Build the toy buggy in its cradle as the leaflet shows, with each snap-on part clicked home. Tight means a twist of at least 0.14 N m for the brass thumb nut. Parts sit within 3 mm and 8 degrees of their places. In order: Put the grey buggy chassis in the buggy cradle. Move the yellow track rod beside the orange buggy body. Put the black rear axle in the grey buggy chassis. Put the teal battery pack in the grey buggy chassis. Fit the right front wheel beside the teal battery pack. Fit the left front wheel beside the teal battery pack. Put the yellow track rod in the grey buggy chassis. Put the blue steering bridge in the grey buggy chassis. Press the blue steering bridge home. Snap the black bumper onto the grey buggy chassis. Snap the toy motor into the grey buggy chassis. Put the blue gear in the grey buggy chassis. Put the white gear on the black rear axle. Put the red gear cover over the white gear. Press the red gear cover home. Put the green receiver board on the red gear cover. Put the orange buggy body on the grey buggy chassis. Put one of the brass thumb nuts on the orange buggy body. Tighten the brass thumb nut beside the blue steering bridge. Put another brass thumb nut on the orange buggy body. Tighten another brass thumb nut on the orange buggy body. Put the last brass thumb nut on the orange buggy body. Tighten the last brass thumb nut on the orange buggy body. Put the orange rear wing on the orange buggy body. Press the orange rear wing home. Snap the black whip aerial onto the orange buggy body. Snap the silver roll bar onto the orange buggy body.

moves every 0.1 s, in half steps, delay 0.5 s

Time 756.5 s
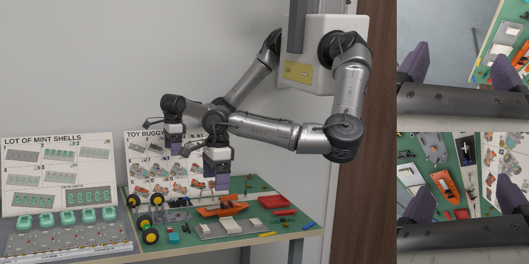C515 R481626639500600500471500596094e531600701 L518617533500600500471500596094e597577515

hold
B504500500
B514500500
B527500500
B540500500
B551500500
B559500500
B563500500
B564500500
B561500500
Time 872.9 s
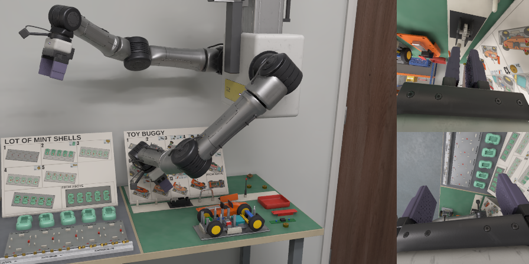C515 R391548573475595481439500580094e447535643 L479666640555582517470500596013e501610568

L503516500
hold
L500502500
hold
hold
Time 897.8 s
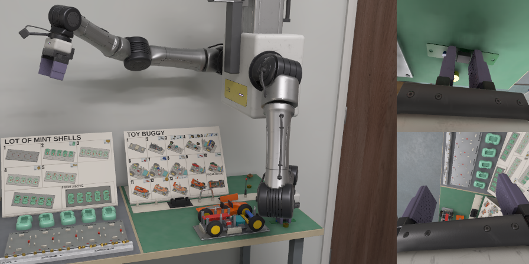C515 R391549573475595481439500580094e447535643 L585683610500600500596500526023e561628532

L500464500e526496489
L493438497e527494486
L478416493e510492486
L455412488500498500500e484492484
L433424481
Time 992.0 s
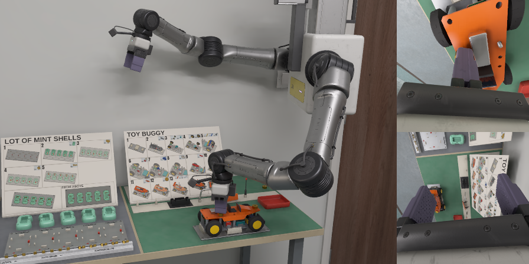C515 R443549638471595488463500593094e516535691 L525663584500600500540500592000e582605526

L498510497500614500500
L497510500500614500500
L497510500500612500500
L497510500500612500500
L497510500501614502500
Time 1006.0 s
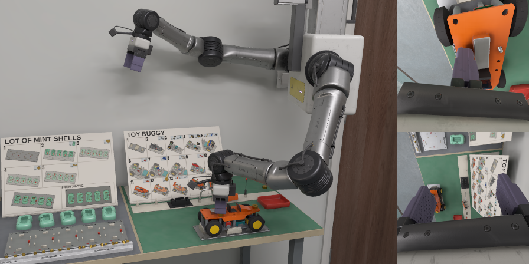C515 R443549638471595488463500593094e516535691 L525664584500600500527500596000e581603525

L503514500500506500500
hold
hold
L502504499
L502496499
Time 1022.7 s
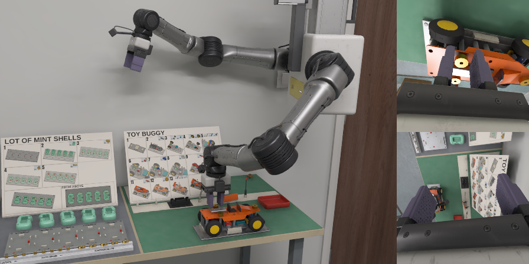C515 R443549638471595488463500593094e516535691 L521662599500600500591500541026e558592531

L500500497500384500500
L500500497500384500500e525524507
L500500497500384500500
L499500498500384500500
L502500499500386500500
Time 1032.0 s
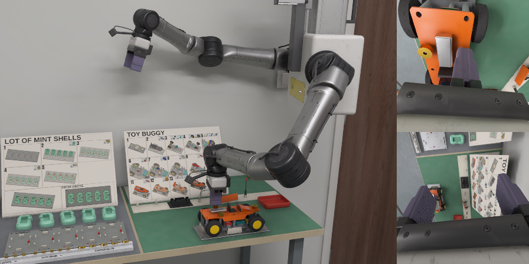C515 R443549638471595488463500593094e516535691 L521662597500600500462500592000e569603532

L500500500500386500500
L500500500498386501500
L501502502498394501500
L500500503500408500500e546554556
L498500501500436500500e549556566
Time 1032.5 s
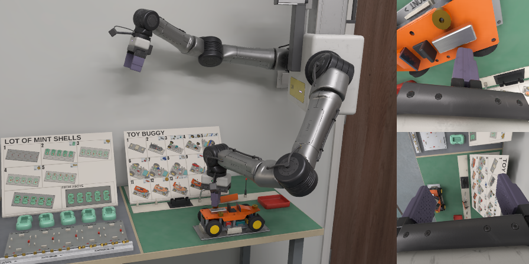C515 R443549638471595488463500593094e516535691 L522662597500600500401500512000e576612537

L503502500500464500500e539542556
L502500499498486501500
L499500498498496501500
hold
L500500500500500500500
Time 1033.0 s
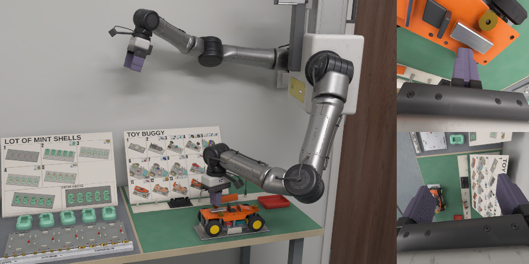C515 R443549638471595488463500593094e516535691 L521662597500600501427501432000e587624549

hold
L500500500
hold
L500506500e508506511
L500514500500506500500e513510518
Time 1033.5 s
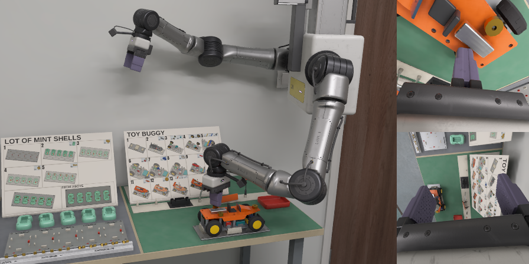C515 R443549638471595488463500593094e516535691 L522662597500600500432500427000e589626553

L501514502500542500500e503502500
L501510502500584500500
L501510502500608500500e467464445
L501510502500612500500e459456441
L501510502500612500500e463458450
L501510502500614500500e465462461
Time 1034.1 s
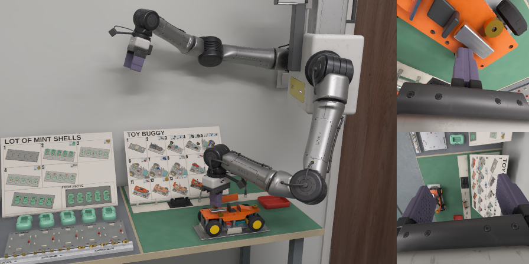C515 R443549638471595488463500593094e516535691 L521663597500600500423500436000e590627554

L503510500500614500500e467464467
L503510500500614500500e469464470
L503510500500614500500e476472480
L503510500499614498500e479476483
L502510499499614498500
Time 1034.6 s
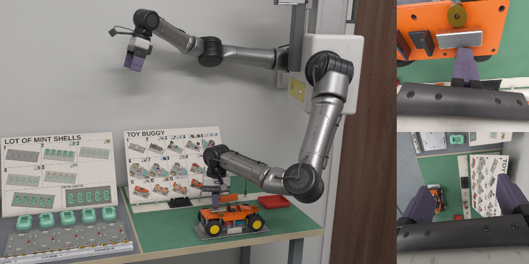C515 R443549638471595488463500593094e516535691 L521663597500600500405500530000e581617541

L502510499500614500500
L502510499500614500500
L502510499500614500500
L500510497500614500500
L500510497500614500500
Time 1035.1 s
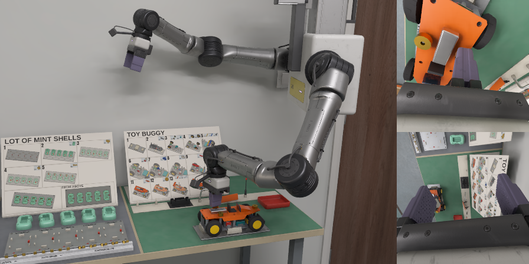C515 R443549638471595488463500593094e516535691 L521663598500600500477500597000e573609535

L500510497500612500500
L500510497500612500500e473468492
L499510498498614501500
L499510498498614501500
L499510498500614500500
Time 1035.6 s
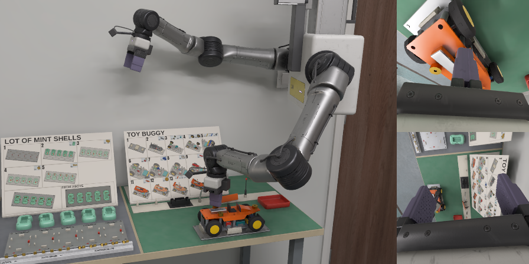C515 R443549638471595488463500593094e516535691 L522663598500600500564500576000e567601531

L499510498500614500500
L499510498500614500500
L497510500500612500500
L497510500500612500500
L498510501500614500500
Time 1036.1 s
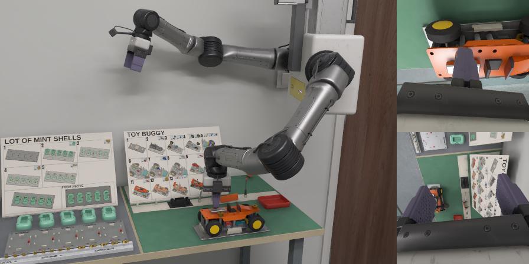C515 R443549638471595488463500593094e516535691 L522663598500600500599500484000e560593530

L498510501500614500500
L498510501501614502500e476472504
L498510501501606502500
L500510503500596500500e474472508
L501510502500568500500e479478508
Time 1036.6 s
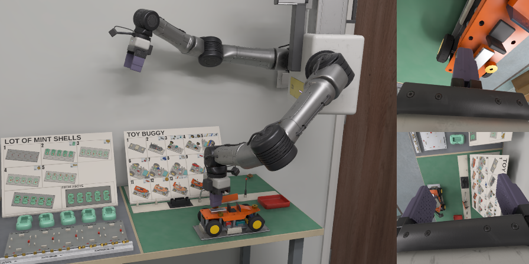C515 R443549638471595488463500593094e516535691 L522663597500600500527500404000e555586530

L501510502500538500500
L501510502500516500500
hold
hold
L501502502
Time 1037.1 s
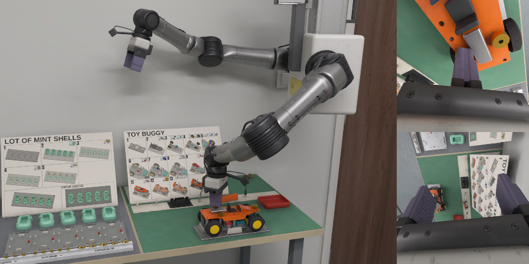C515 R443549638471595488463500593094e516535691 L521663597500600500444500417000e549579531

L501496502500492500500
L501494502500452500500
L499496498501408502500
L500500497500386500500
L501500502500384500500
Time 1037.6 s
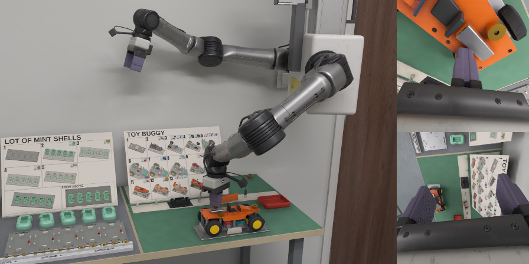C515 R443549638471595488463500593094e516535691 L522663597500600500439500421000e548578531

L500500503500382500500
L500500500500382500500
L500502497500382500500
L500502500500382500500e519522499
L500500500500382500500
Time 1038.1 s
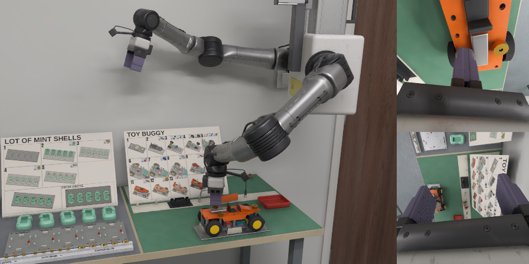C515 R443548638471595488463500593094e516535691 L522662597500600500510500401000e552583529

L498500501498382501500
L500500500498382501500
L501502502500382500500
L500500500500382500500
L500500500500382500500
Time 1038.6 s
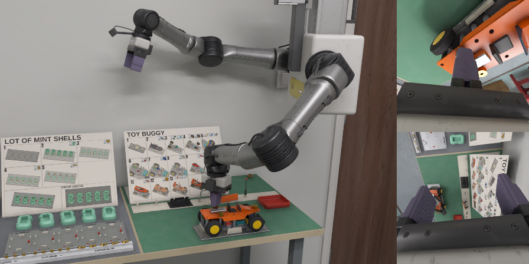C515 R443548638471595488463500593094e516535691 L521662597500600500593500463000e558590529

L500500500500382500500e522526507
L500502500500382500500
L500500500500382500500
L500500500500382500500
L500500500498382501500
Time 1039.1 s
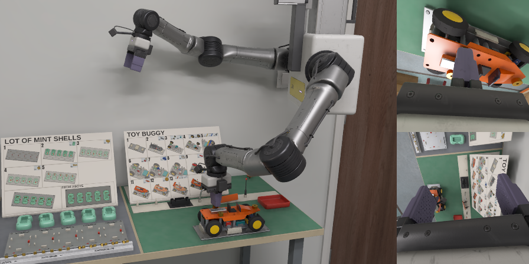C515 R443548638471595488463500593094e516535691 L522662597500600500569500573000e565598530

L500502500500382500500e526532516
L500502500500382500500
L500500500500382500500
L501500502500382500500
L501500502498384501500e532534529
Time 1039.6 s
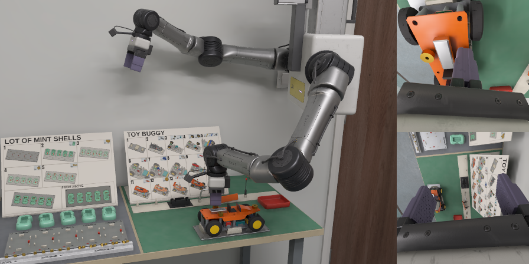C515 R443549638471595488463500593094e516535691 L521662597500600500478500598000e572606534

L500500500498390501500
L500500500500402500500
L500502500500434500500
L500502500500466500500
L499500498498486501500
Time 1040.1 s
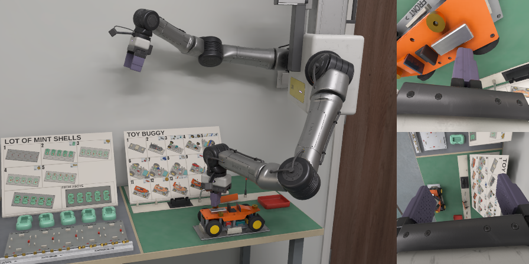C515 R443548638471595488463500593094e516535691 L522662597500600500404500526000e580615540

hold
L500500500500500500500
hold
hold
L500508500
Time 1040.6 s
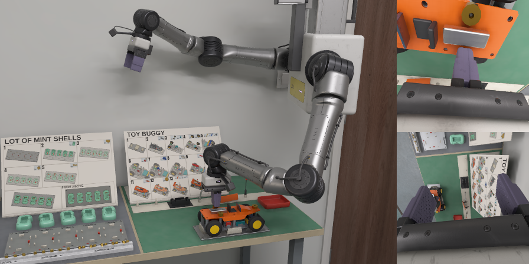C515 R443549638471595488463500593094e516535691 L522662597500600500404500473000e584621545

L501514502500508500500
L501512502500548500500e483484480
L501510502500592500500e469468466
L501510502500614500500e466464465
L501510502500618500500e467464470
L501510502500618500500e469464473
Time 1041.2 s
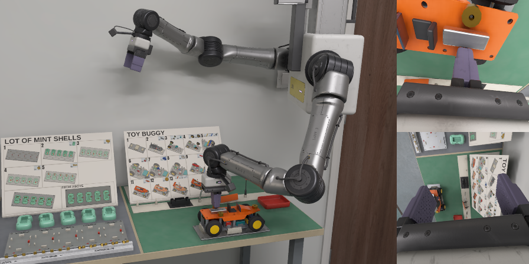C515 R443548638471595488463500593094e516535691 L521663597500600500403500475000e584621545

L501510502500618500500e470466477
L503510500500618500500e471468479
L503510500500618500500e470468482
L503510500500618500500
L503510500500618500500
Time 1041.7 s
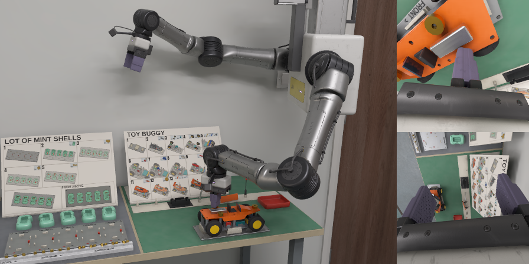C515 R443549638471595488463500593094e516535691 L521663597500600500424500565000e576611537

L502510499500620500500
L502510499500620500500
L502510499498618501500
L502510499498618501500
L502510499500618500500e474468494
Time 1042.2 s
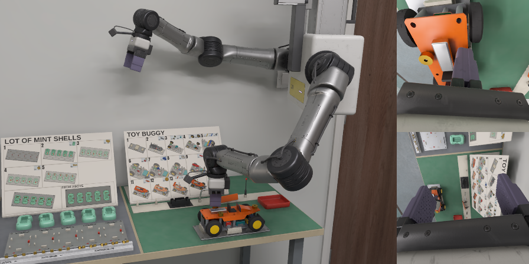C515 R443549638471595488463500593094e516535691 L521663598500600500521500598000e568603532

L500510497500618500500
L500510497500618500500
L499510498500618500500
L499510498500620500500
L499510498498618501500
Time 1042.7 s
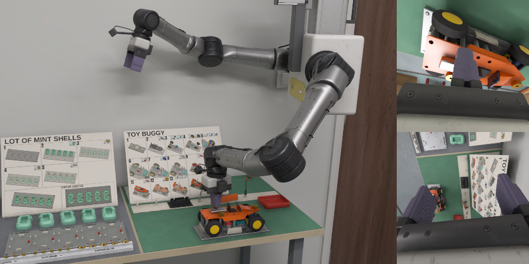C515 R443549638471595488463500593094e516535691 L521663598500600500596500528000e562595530

L499510498498618501500
L499510498500618500500
L499510498500618500500e475470506
L498510501500618500500
L498510501500612500500
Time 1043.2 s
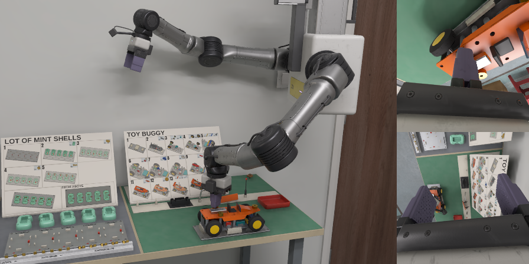C515 R443549638471595488463500593094e516535691 L522663598500600500570500429000e556587530

L498510501500598500500
L498510501500566500500
L500510500500536500500
L500510500501516502500
hold
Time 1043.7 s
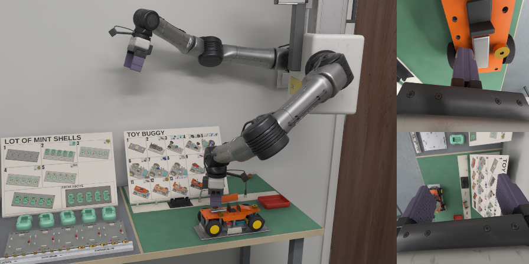C515 R443549638471595488463500593094e516535691 L522663597500600500473500404000e549580530

hold
L500502503
L500494503500494500500
L498494501500456500500
L499496498500414500500
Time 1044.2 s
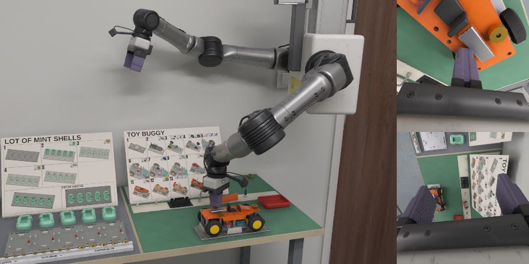C515 R443549638471595488463500593094e516535691 L522663597500600500443500418000e548577531

L502500499500392500500
L501500502500388500500
L500500500500388500500
L500502500500390500500e518522497
L500502500500390500500
L500500500500388500500
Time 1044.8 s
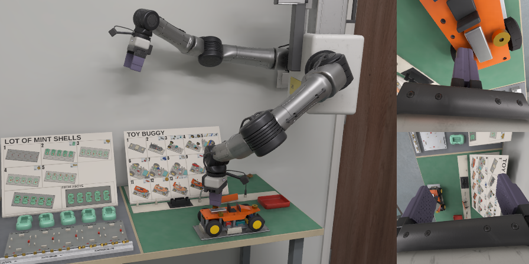C515 R443548638471595488463500593094e516535691 L521662597500600500491500400000e551581530

L500500500500388500500
L500500500500390500500
L500502500500390500500
L500502500498388501500
L500500500500388500500e517522503
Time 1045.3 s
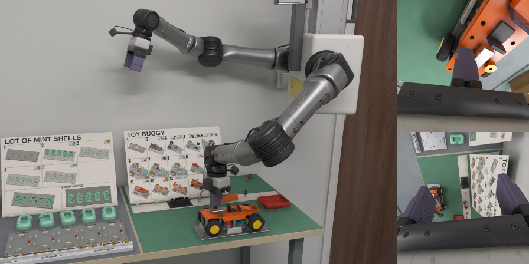C515 R443548638471595488463500593094e516535691 L521662598500600500574500433000e556587529

L500500500500388500500
L499500498500390500500
L501500502500390500500
L501500502500388500500
L500500500500388500500
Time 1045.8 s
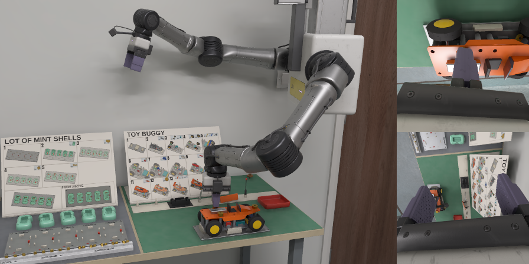C515 R443549638471595488463500593094e516535691 L522662597500600500596500529000e562594530

L500502500500390500500
L500502500500390500500e522526511
L501500502500388500500
L500500500500388500500
L500502500500390500500
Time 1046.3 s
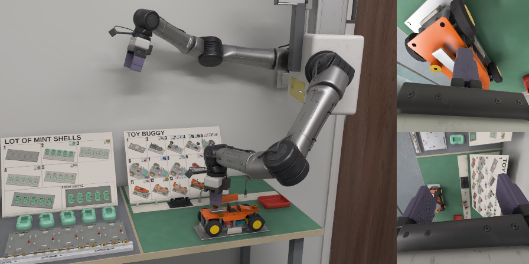C515 R443548638471595488463500593094e516535691 L522662597500600500525500597000e568602532

L500502500500390500500
L500500500500388500500e529532524
L500500500500390500500
L500500500498398501500
L501500502498408501500
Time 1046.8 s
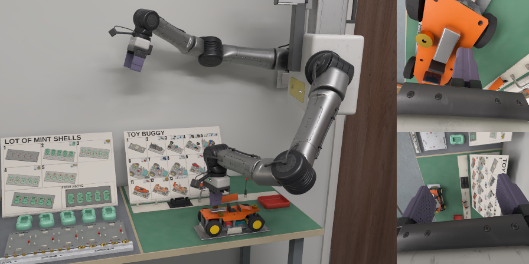C515 R443549638471595488463500593094e516535691 L522662597500600500424500565000e575610536

L501500502500438500500
L500500500500468500500
L499500498500488500500
L500500500500496500500
hold
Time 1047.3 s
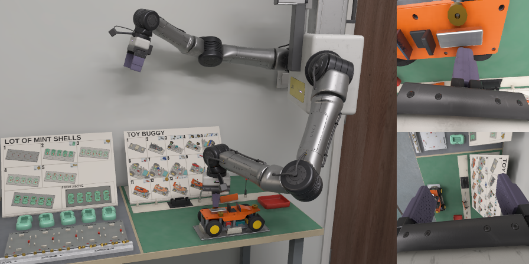C515 R443549638471595488463500593094e516535691 L522662597500600500402500482000e583619544

hold
L497508500e495496496
L497514500500508500500
L500512500500546500500
L500510500500588500500
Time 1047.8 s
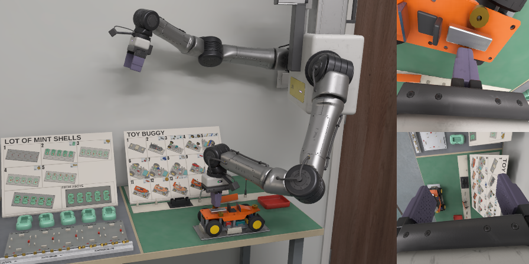C515 R443549638471595488463500593094e516535691 L522662597500600500408500460000e585621546

L500510500500610500500
L500510500500614500500e467462467
L500510500500616500500e467462470
L500510500500616500500e469466473
L500510500500614500500e471468479
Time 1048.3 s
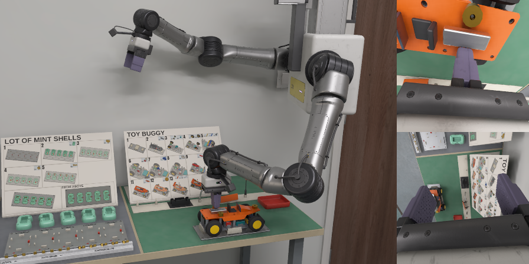C515 R443549638471595488463500593094e516535691 L521663597500600500400500491000e582618542

L500510500500614500500
L500510500500616500500
L500510500500616500500
L500510500500614500500
L500510500500614500500
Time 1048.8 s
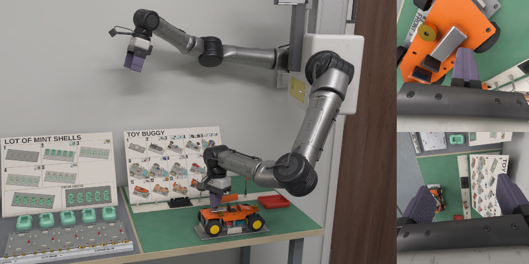C515 R443549638471595488463500593094e516535691 L521663597500600500442500581000e573608535

L500510500500616500500e473470492
L500510500500616500500e473468492
L500510500500616500500
L500510500500614500500
L500510500500614500500
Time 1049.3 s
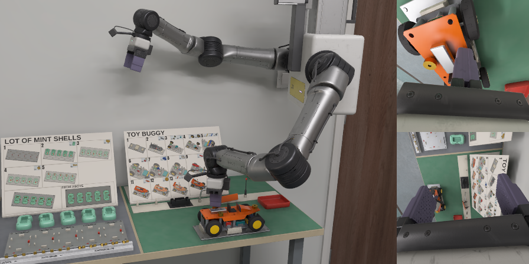C515 R443549638471595488463500593094e516535691 L522663597500600500541500591000e566600531

L500510500500614500500
L500510500500616500500
L500510500500616500500
L500510500500616500500e475472503
L500510500500616500500e473472504
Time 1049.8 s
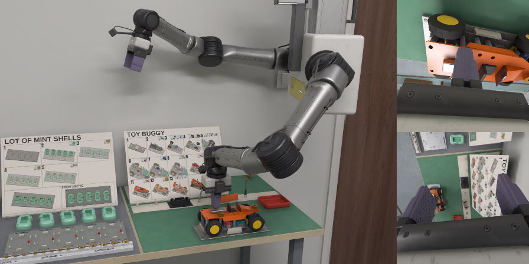C515 R443549638471595488463500593094e516535691 L521663597500600500600500500000e560592530

L500510500500614500500e476474504
L500510500500614500500
L500510500500616500500
L500510500500614500500
L500510500500608500500
